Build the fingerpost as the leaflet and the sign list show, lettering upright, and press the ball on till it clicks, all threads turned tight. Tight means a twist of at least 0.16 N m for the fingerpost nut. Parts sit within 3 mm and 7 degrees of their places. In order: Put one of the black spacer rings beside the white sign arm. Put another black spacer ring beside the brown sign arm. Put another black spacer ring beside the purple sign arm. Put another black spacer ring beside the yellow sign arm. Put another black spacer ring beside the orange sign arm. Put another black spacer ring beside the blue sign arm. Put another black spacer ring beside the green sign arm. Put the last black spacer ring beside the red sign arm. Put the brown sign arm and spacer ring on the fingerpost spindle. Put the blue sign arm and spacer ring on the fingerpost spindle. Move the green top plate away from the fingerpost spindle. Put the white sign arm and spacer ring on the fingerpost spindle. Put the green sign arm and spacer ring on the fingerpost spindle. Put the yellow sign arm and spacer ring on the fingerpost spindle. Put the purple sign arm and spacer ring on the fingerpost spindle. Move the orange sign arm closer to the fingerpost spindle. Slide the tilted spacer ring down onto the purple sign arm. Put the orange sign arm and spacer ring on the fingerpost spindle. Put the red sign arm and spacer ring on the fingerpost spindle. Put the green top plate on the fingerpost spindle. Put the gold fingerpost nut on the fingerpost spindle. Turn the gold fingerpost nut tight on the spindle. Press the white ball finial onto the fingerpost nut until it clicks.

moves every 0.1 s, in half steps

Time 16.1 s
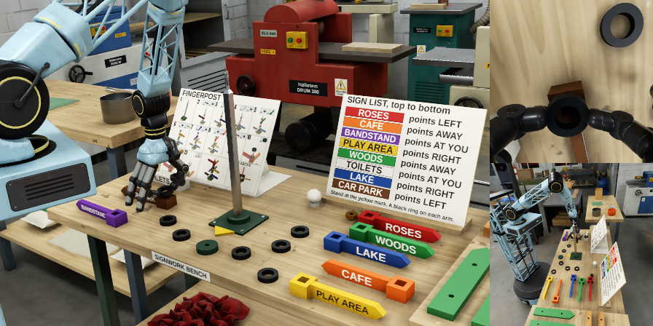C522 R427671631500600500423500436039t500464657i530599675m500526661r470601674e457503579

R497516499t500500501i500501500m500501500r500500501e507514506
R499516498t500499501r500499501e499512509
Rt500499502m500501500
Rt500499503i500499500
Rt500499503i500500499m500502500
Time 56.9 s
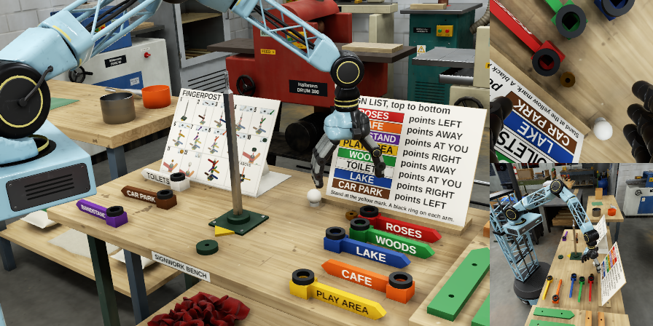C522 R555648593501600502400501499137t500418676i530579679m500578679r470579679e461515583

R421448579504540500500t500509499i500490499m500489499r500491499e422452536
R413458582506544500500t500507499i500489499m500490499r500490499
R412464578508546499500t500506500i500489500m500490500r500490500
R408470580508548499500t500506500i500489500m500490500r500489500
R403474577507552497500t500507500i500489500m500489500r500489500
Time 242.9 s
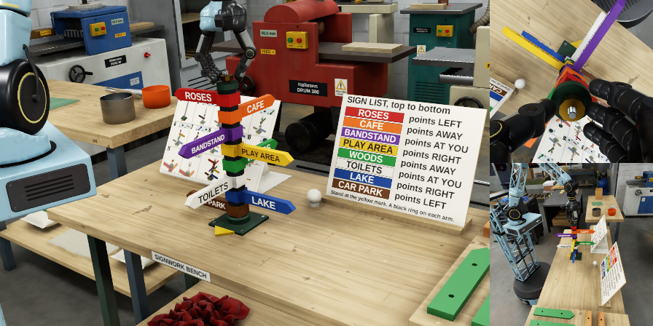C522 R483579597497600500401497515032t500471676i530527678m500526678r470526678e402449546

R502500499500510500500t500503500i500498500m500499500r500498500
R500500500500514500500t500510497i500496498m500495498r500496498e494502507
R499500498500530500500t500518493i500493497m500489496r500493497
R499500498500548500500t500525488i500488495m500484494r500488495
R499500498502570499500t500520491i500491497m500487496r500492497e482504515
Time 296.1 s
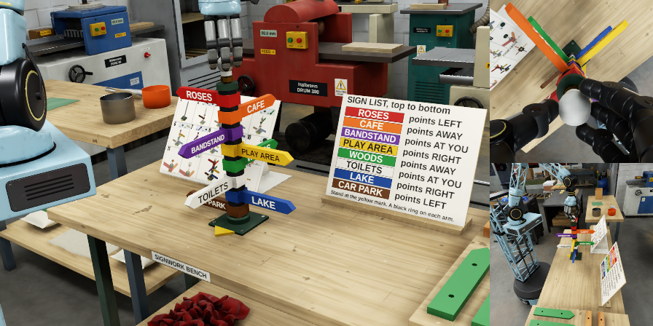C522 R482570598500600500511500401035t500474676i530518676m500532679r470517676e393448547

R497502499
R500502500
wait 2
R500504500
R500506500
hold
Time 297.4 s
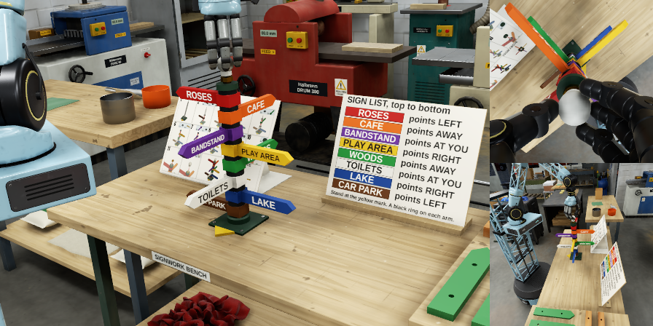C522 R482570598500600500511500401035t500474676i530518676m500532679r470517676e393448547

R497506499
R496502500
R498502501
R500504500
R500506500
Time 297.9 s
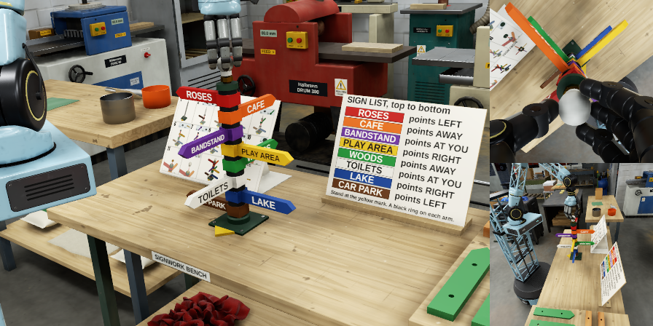C522 R482570598500600500511500401035t500474676i530518676m500532679r470517676e393448547

hold
R500506500t500510497m500483495r500501500
R498504501
R498502501
hold
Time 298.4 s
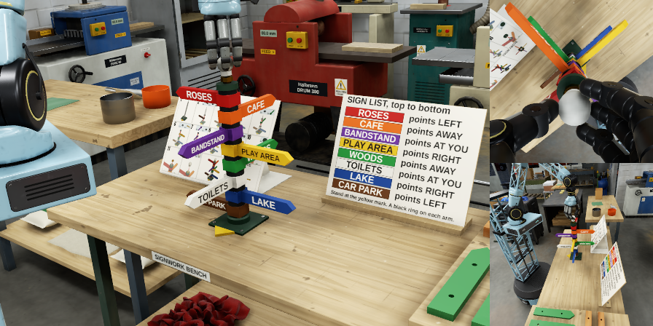C522 R482570598500600500511500401035t500474676i530518676m500532679r470518676e393448547

R501504502
R501506502t500511497i500499500m500482495r500499500
R498506501
R498506501
R501504502
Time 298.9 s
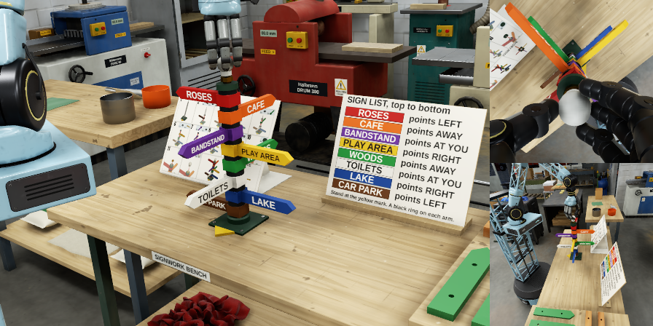C522 R482570598500600500511500401035t500474676i530517676m500532679r470517676e393448547

R500502500
hold
R499504498
R500506500
R500508500
R500506500
R501504497t500510497i500501500m500483495r500501500
hold
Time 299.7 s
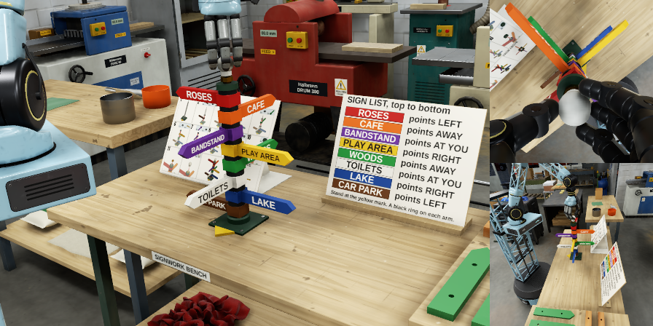C522 R482570598500600500511500401035t500474676i530517676m500532679r470517676e393448547

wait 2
R500504500t500512497i500499500m500482495r500499500
hold
R501502497
R500500494
hold
R500500494
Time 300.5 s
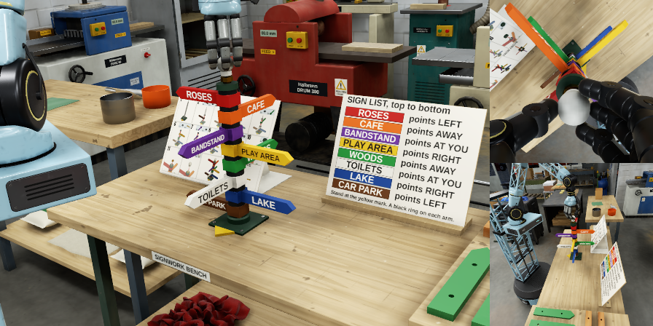C522 R482570598500600500511500401035t500473676i530517676m500531679r470517676e393448546

R499500496t500511497i500501500r500501500
R497500499
R498502501t500511497m500484496
R500504500t500510497
R499506498
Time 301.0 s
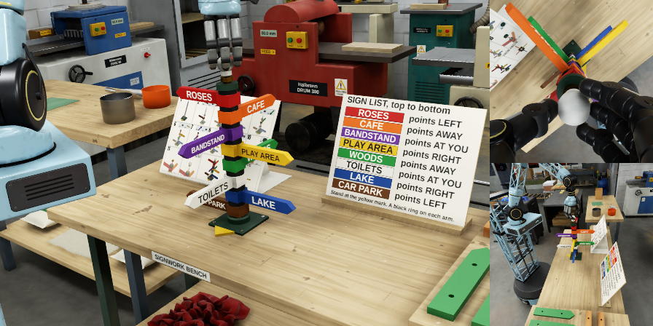C522 R482570598500600500511500401035t500473676i530518676m500531679r470518676e393448547

R499506498t500511497
R499504496
R494500496
R494502496
R494502496
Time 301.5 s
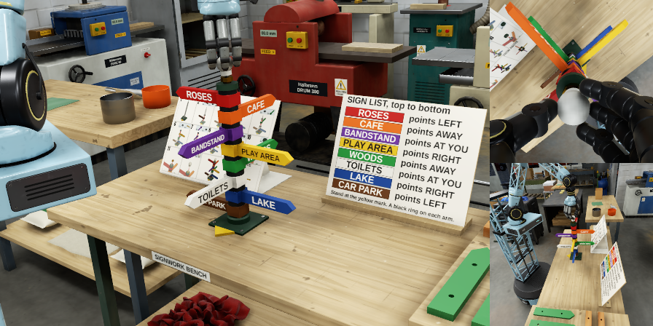C522 R482570597500600501511501401035t500473676i530518676m500531679r470518676e393448546

R497500497
R500502500
R500504500
hold
R498504501
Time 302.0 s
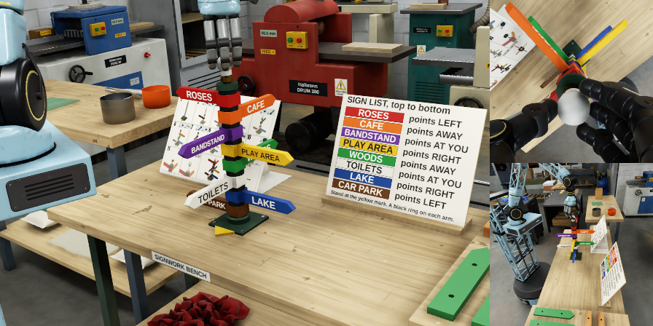C522 R482570598500600500511500401035t500473676i530518676m500531679r470518676e393448546

R498506501
R496502500
R494502502
R496502501
R497500503
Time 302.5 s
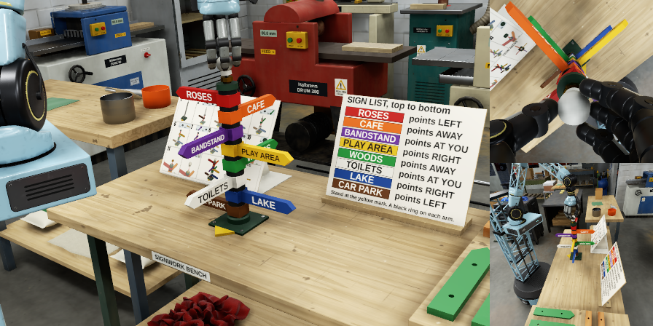C522 R482570598500600500511500401035t500473676i530518676m500531679r470518676e392448546

hold
R500502500
R500504500
hold
R498506501
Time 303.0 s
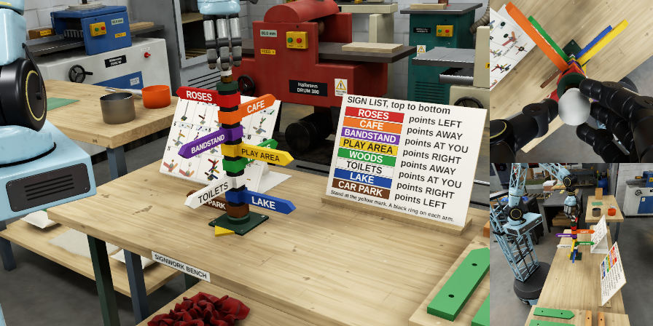C522 R482570598500600500511500401035t500473676i530518676m500532679r470518676e393448547

R499504503
R500502504
Rt500509497i500501500m500484496
R499500503
R503498501
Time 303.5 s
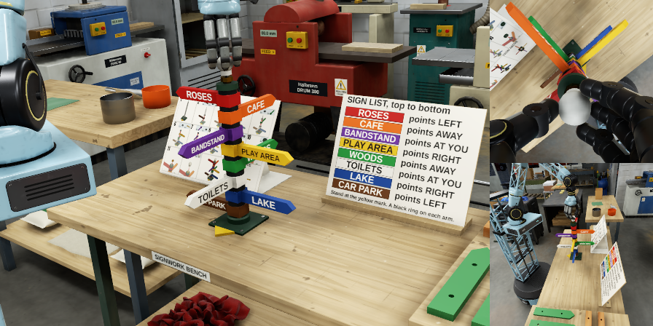C522 R482570598500600500511500401035t500474676i530518676m500532679r470518676e393448547

R503500503
hold
R502496499
R502498499
R502504499
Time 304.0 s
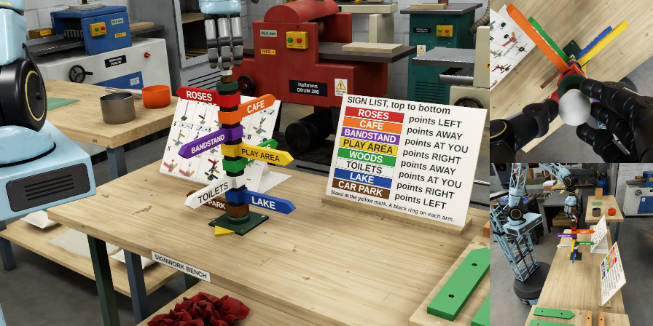C522 R482570598500600500511500401036t500474676i530518676m500532679r470518676e393448547

R500508500t500510497i500499500m500483495
R500506500
R501506502
R500508500
R500508500
Rt500510497m500481495
Rr500499500
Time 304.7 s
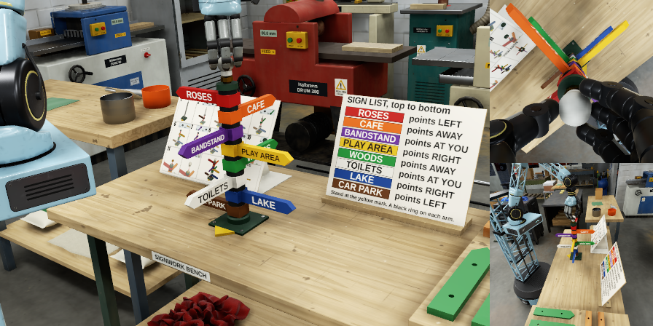C522 R482570598500600500511500401035t500474676i530518676m500533679r470517676e393448547

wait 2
R500510500498500501500
hold
R500512500499500503500
R501512497499500503500
hold
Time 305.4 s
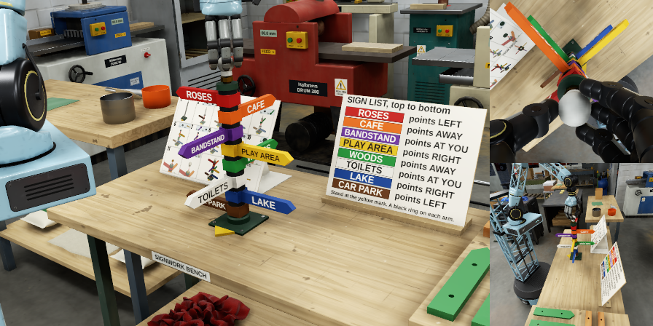C522 R482570598499600500511500401035t500474676i530518676m500532678r470517676e394449548

R499514498496500501500
R499512498
Rt500512497i500499500
R499508498
R500506500
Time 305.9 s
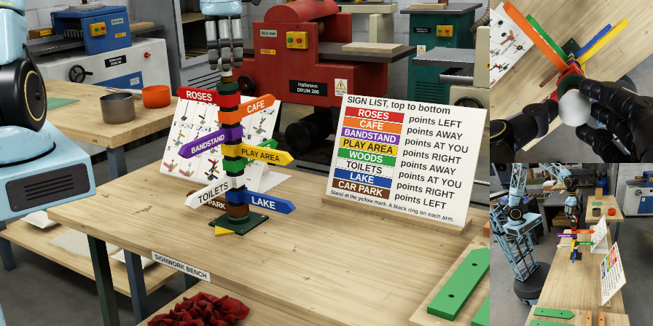C522 R482571598498600499511499401035t500474676i530517676m500532678r470517676e394449549

R500508500499500503500
hold
R500500500500500500500
hold
hold
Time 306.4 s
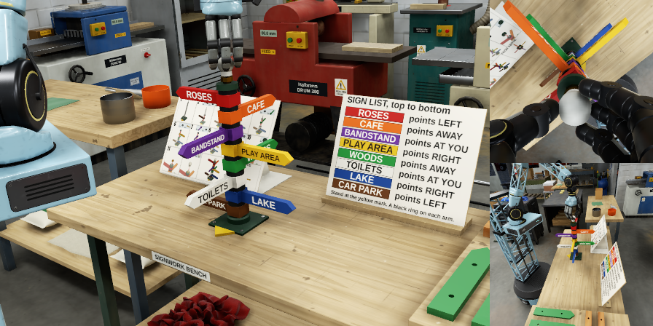C522 R482570598498600499511499401035t500474676i530517676m500533679r470517676e394449549

hold
hold
R500502500499500503500t500508498m500485497
Rt500503499m500495499
R502502499499500503500t500499500m500501500
R500500500i500501500r500501500
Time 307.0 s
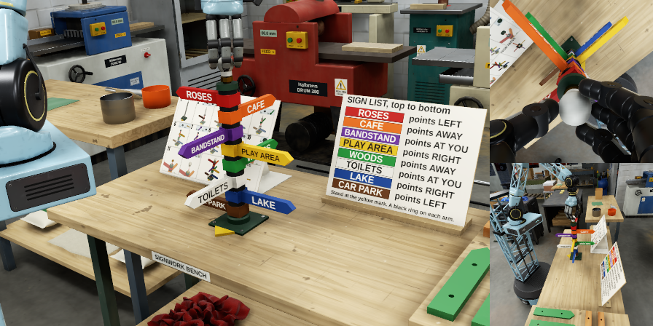C522 R482570598496600498511498401038t500473676i530517676m500534679r470517676e395450550

Rt500499500i500502500m500501500r500502500
R500496500t500499500
R504466499501500497500t500497500i500504500m500502500r500504500
R512432493t500492500i500510501m500506499r500510501
R535404480501500497500t500490499i500515501m500508499r500515501
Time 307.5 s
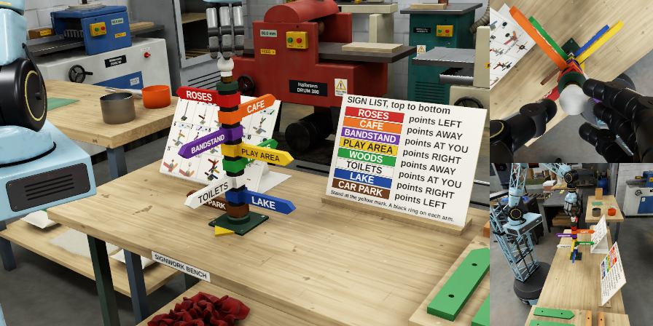C522 R484561597498600499511499401046t500469676i530523677m500538679r470524677e394448546

R563400468t500488499i500517501m500510499r500517501
R593424456t500488500i500516501m500510500r500516501
R609454448t500488500i500514501m500511500r500514501
R604484452498500501500t500489501i500512501m500510500r500512501
R581500461t500492500m500506500r500508500
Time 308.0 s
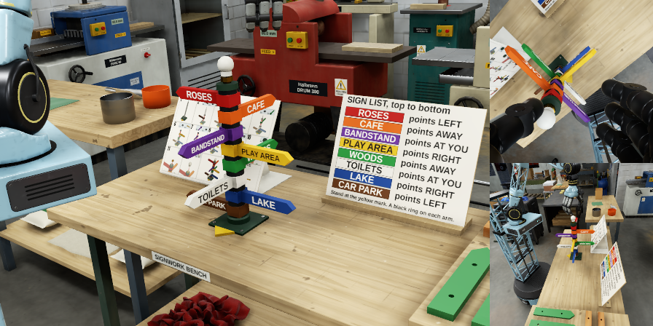C522 R508547587497600498511499401077t500453676i530545678m500553678r470545679e404449546

R545504477m500501500
R516500492
Rt500499500m500497500
Rm500497500
Rm500497500
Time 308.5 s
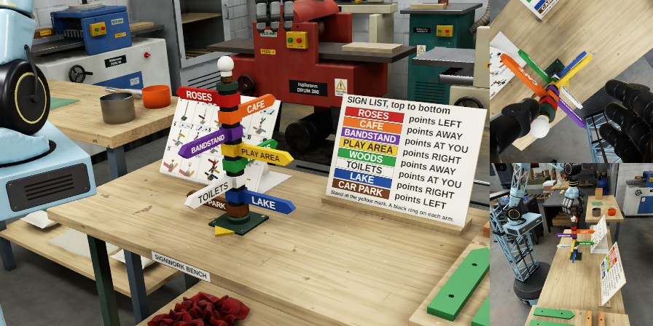C522 R512547585498600498511499401079t500450676i530547678m500551678r470548678e408451548

Rm500497500
R499500498m500497500
hold
hold
hold
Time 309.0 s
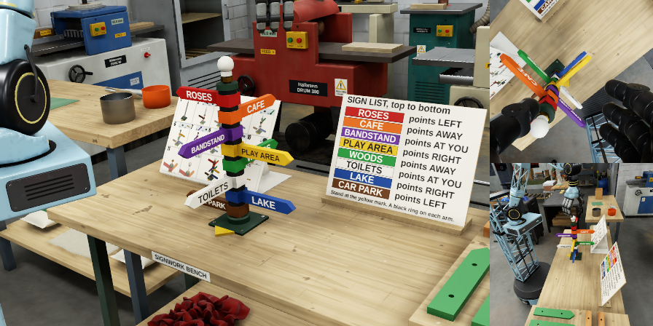C522 R512547585498600498511499401076t500450676i530547678m500549678r470548678e407451548

hold
hold
hold
hold
hold
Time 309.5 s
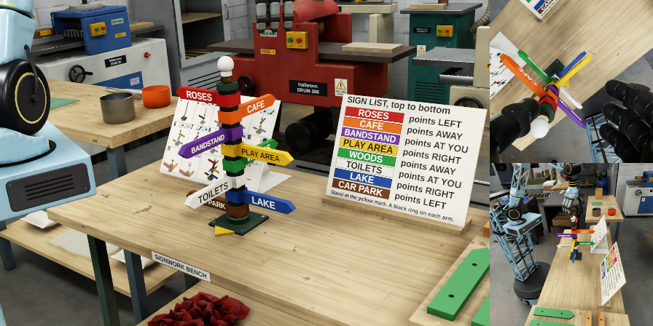C522 R512547585498600498511499401076t500450676i530547678m500549678r470548678e407451548

done
